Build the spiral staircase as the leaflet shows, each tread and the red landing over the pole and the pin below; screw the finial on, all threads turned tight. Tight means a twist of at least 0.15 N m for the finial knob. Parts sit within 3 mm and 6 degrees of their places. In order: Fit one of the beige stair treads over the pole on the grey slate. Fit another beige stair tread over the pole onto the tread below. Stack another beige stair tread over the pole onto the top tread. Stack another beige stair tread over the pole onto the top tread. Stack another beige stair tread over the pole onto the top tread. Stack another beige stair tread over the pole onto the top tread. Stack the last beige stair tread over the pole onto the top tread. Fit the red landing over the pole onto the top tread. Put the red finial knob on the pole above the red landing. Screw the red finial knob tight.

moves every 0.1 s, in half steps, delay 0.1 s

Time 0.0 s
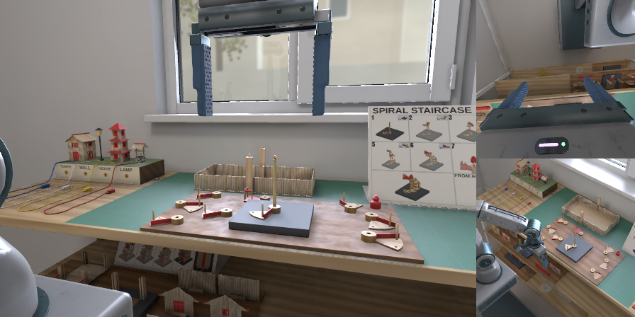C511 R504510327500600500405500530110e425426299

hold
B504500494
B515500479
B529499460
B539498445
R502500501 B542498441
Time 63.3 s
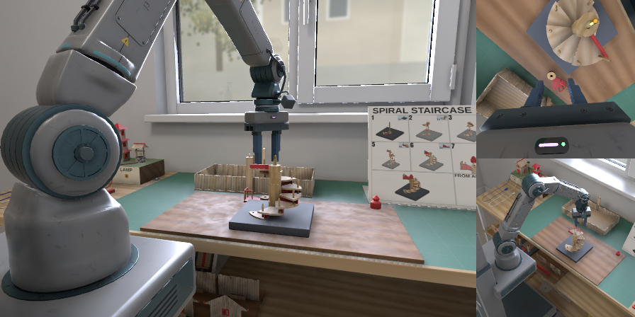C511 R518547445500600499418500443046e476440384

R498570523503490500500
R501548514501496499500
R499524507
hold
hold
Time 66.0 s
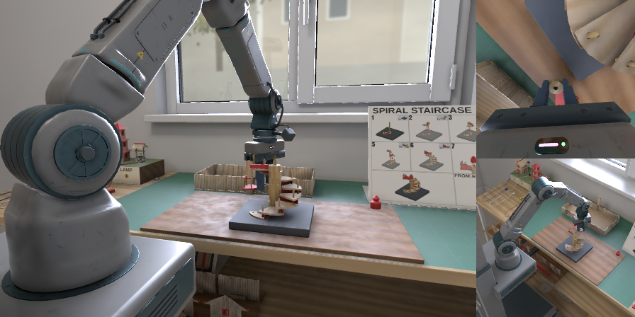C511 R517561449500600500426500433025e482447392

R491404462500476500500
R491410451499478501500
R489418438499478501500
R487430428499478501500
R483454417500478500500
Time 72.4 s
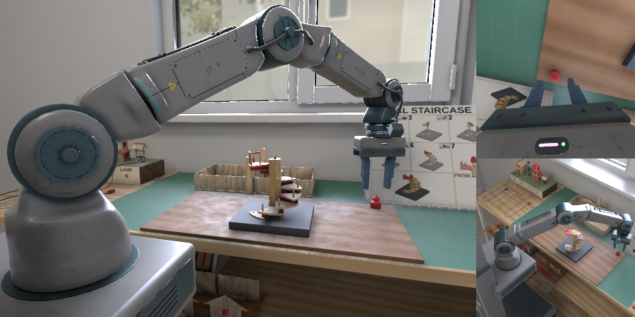C511 R587561435500600500400500496046e514478392

R503548500
R501548499
R501540499
R500526500
R500512500
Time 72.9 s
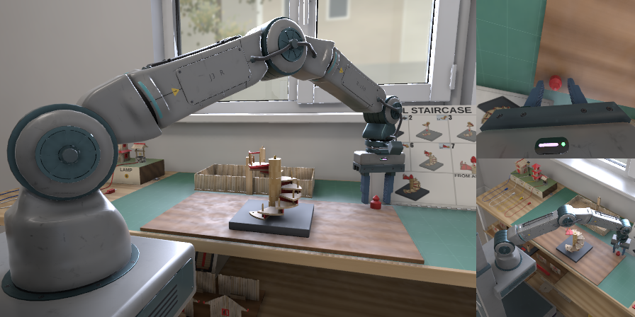C511 R587571435500600500400500496046e516483393

hold
hold
R500500500500500500468
hold
hold
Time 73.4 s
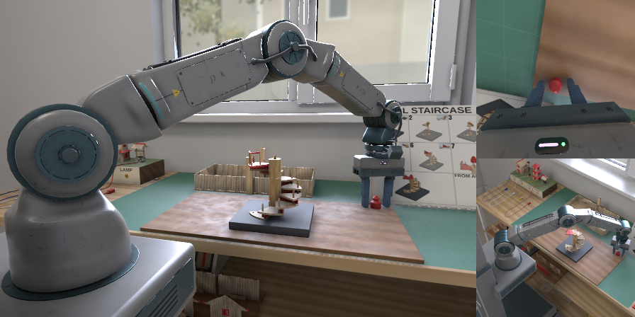C511 R587573435500600500400500496031e516484393

hold
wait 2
R497482500
R493464499500498500500
R470442494500490500500
R447434490500482500500
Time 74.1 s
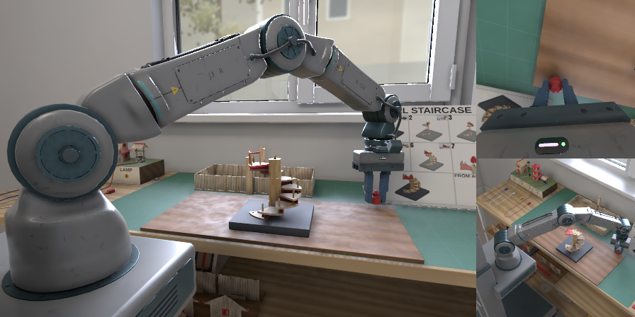C511 R586568435500600500400500495025e515481393

R426430486500474500500
R417436484500466500500
R413440483499462501500
R413440483499462501500
R413440483499462501500
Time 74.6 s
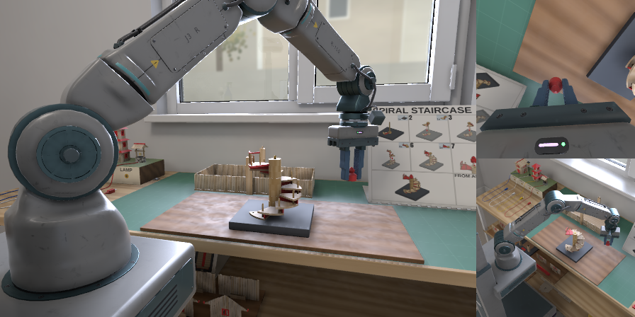C511 R566552431500600500405500468025e502458386

R411442481500462500500
R410444483500462500500
R409448481499464501500
R406452482499464501500
R404458480499464501500
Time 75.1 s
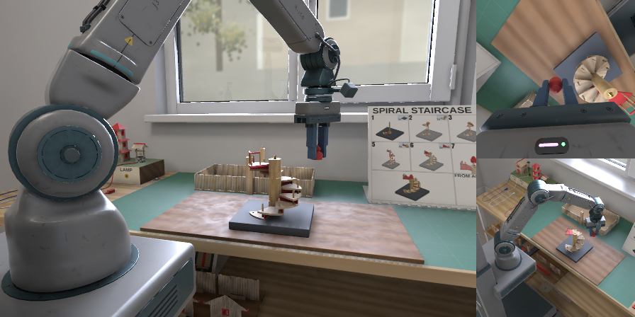C511 R544538426500600500421500439025e486441376

R403468479500466500500
R406478482500472500500
R424488485499484501500
R447496490499494501500
R474500496
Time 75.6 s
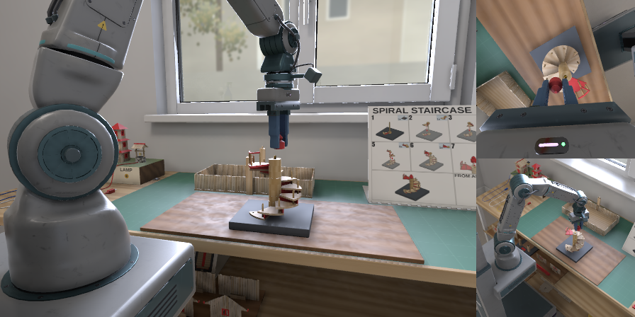C511 R521531421501600500437500423025e469431366

hold
hold
hold
R504504484
R503506470
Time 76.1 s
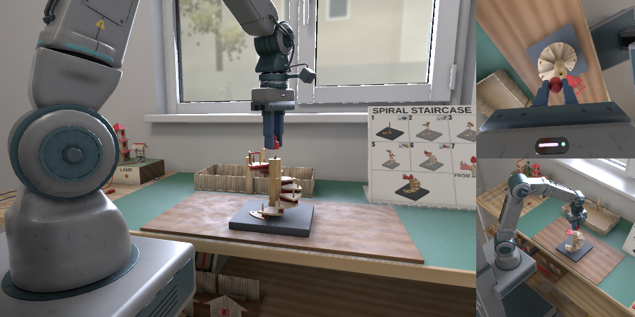C511 R519532421500600500437500423025e467430365

R502512474
R500514492
R500516500
R500514500
R500512500
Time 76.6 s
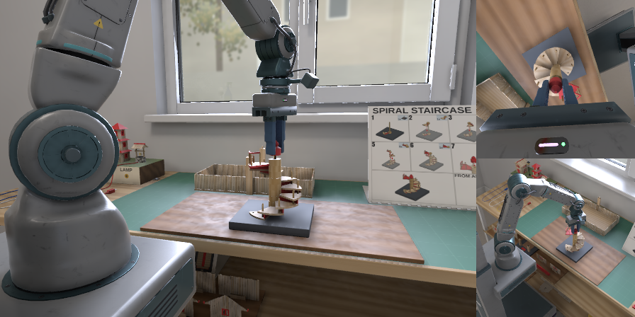C511 R520535417500600500436500423025e467430364

R500510500
hold
hold
R501504501500544500500
R501504501500590500500
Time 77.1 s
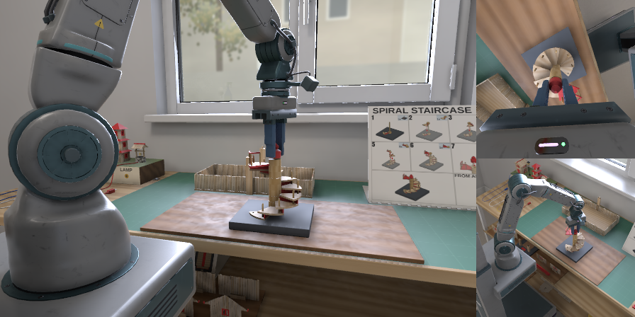C511 R520536417500600500435500424025e468430364

R501504501500614500500
R500504500500616500500
R500504500500616500500
R500504500500618500500
R500504500500618500500
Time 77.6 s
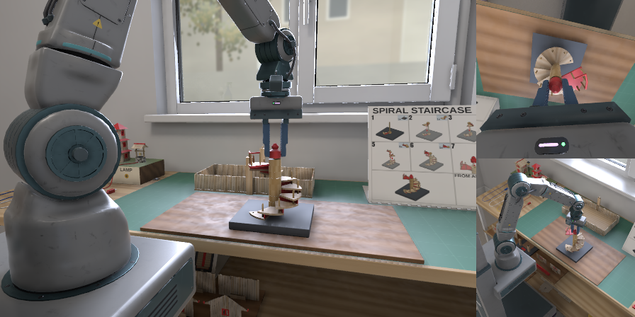C511 R520536417500600500401500512025e466430366

R500504500501616501500
R500504500501616501500
R500504500500616500500
R499504501500618500500
R499504501501618501500
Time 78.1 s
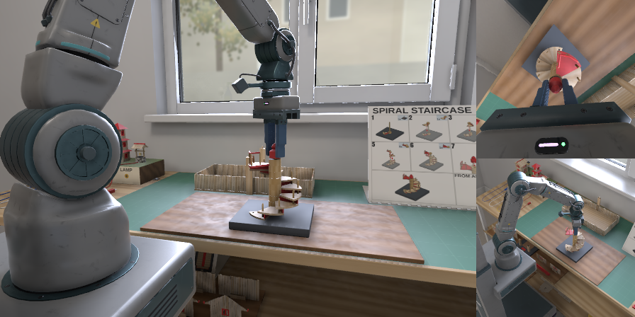C511 R520536417501600500458500591025e464430368

R499504501501616501500
R499504501501616501500
R499504501501616501500
R499504501501616501500
R499504501501618501500
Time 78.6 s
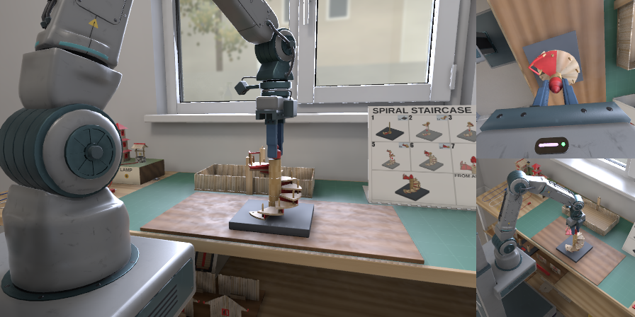C511 R520536417500600500555500583025e462430371

R500504503500618500500
R500504503500616500500
R500504503500616500500
R500502503500616500500
R500502503501618499500
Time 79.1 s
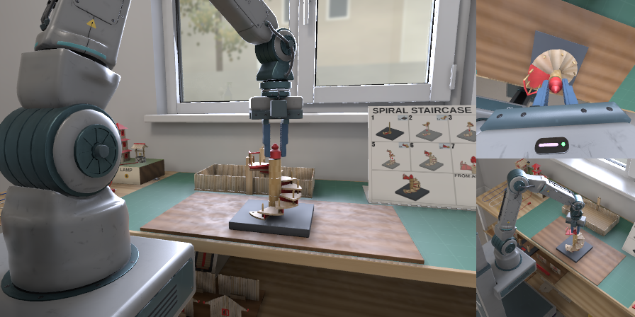C511 R520536417500600499600500497025e460431374

R500502503501618499500
R500502503501610501500
R500502503500570500500
R500502503500530500500
hold
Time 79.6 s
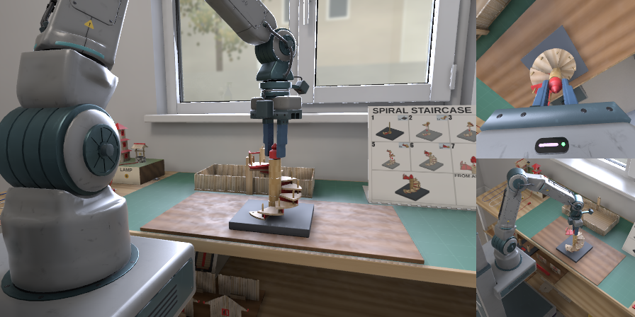C511 R520536417500600500566500425025e457431377

hold
R500500500
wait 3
R500500500500500500510
R500500500500500500508
hold
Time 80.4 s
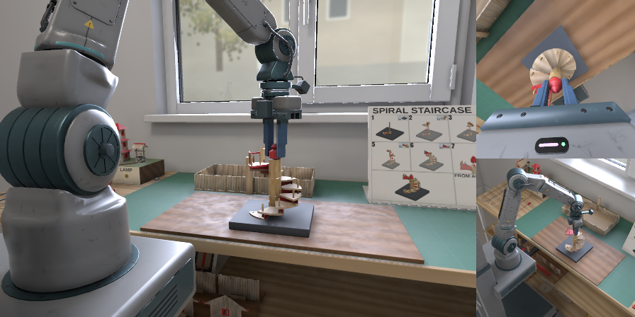C511 R520536417500600500565500424027e457431377

hold
R500500500500496500500
R500502503500464500500
R500502503500422500500
R501502501500396500500
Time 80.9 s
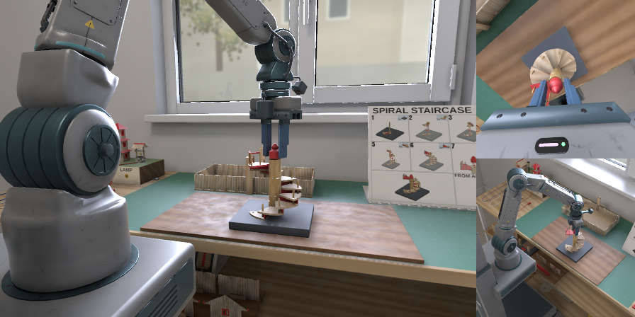C511 R520536417500600499576500436033e457431377

R501500499500390500500
R500500500500388500500
R500500500501388501500
R500500500500388500500
R500498500500388500500
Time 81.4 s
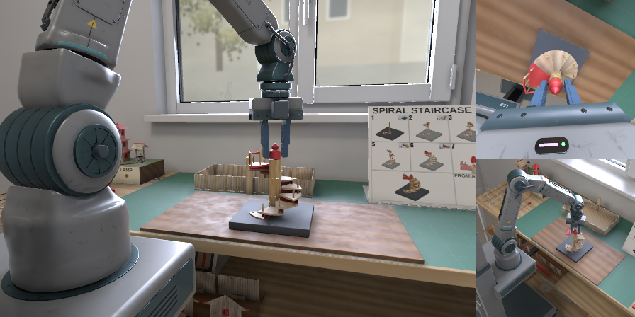C511 R520537417500600500596500527033e460431374

R499500499500388500500
R500500500500388500500
R500500500500388500500
R500500500500388500500
R500500500500390500500
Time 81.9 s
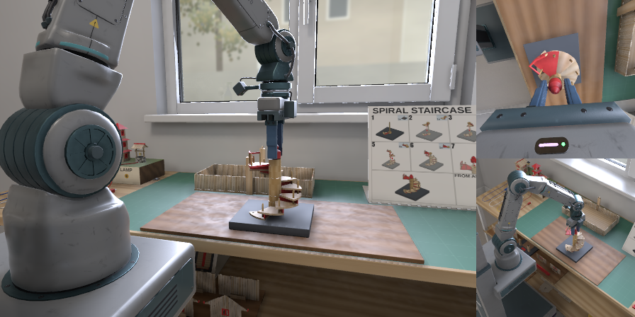C511 R520536417500600500530500596033e462430371

R500500500500390500500
R500498500500388500500
R500500500500388500500
R500500500500388500500
R500500500500388500500
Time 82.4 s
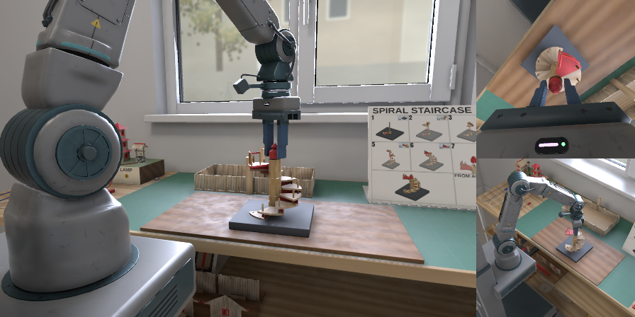C511 R520536417500600500437500577033e464430369

R500500500500388500500
R500500500500388500500
R500500500500388500500
R500500500500388500500
R500500500501388499500
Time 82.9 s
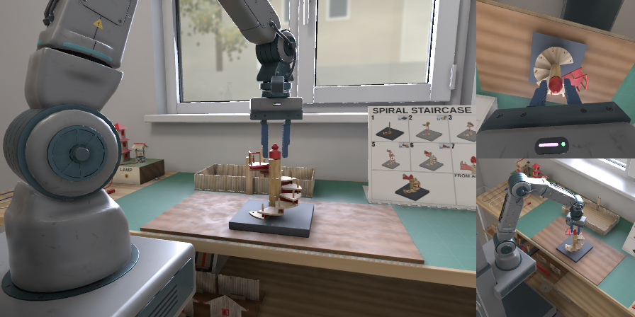C511 R520536417500600500401500489033e466430367

R500500500501388499500
R500500500500390500500
R500500500499390499500
R500500500500388500500
R499498499500388500500
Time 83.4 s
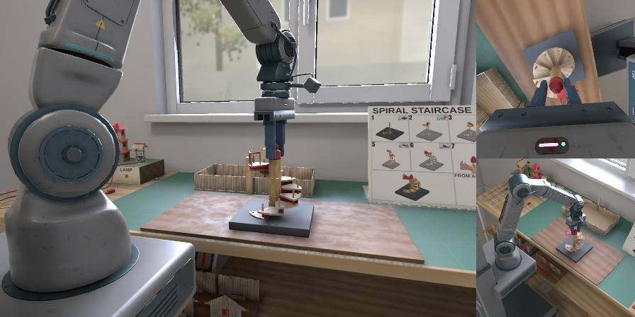C511 R520537417500600500454500411033e468430365

R501500499500388500500
R500500500501390499500
R500500500501424499500
R500500500500466500500
hold
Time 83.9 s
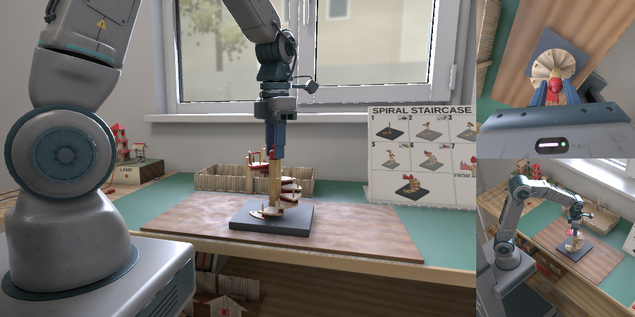C511 R520536417500600500534500406033e469430363

R500500500500500500467
hold
hold
hold
R500500500500504500500
R500500500500538500500
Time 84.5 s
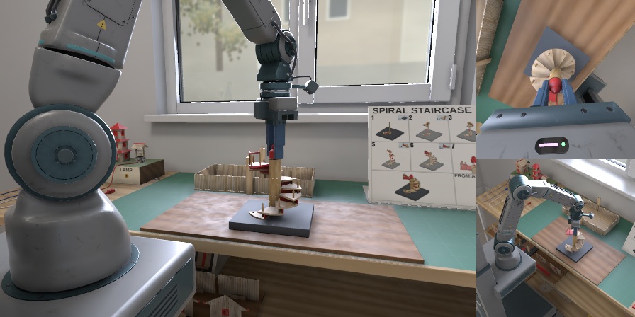C511 R520536417500600500535500406024e469430363

R500500500500580500500
R500500500500608500500
R500500500500616500500
R500500500500618500500
R499500501501616501500
